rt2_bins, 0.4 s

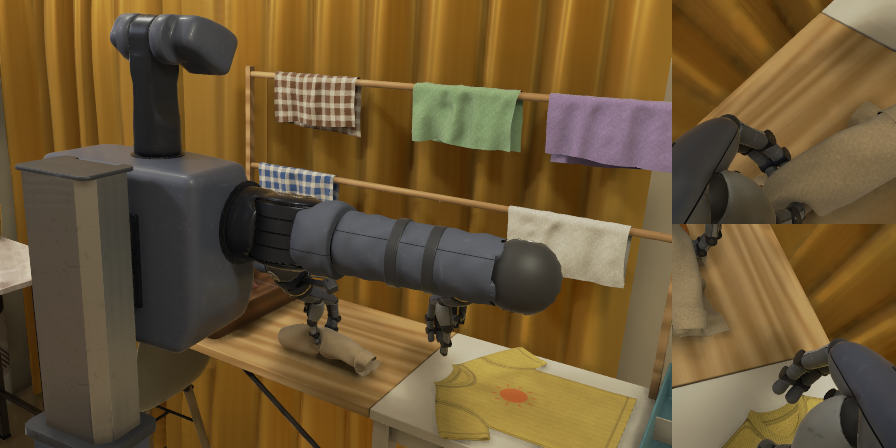R 420 -357 112, 0 0 -100, 81 58 0, 40, tips 15 19 124, 24 74 125, 6 74 125, -10 40 66, -21 39 60. L 428 -95 56, 3 0 -100, -99 17 -3, 22, tips 15 -31 123, 23 -68 125, 6 -68 125, -10 -43 55, -22 -42 51. Base. Camera -715 -689 680, 86 43 -28, 46 -89 4

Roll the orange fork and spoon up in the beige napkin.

0 128 128 128 128 128 128 147 128 128 128 128 128 128 128 128 128 128 128 128 128 128 128 116 130 118 128 141 128 236 128 128 128 128 128 128 128 128 128 128 128 128 128 128 128 128 128 128
